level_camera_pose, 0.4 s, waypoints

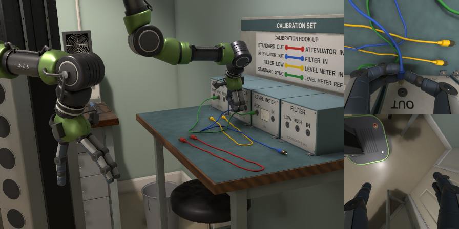R -207 329 805, 20 97 -10, 87 -22 -44, 126, tips 0 -75 146, 12 74 147, -12 74 147. L 222 363 1472, 4 100 0, -23 1 97, 5, tips 0 11 126, 12 -11 130, -12 -12 131. Base. Camera 1257, -1 24 97, 100 5 0
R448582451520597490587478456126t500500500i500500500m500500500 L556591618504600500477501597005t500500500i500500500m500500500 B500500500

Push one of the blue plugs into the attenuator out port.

R448582451520597490587477456126 L556591619504600501476500597000t500489493i500511494m500513492
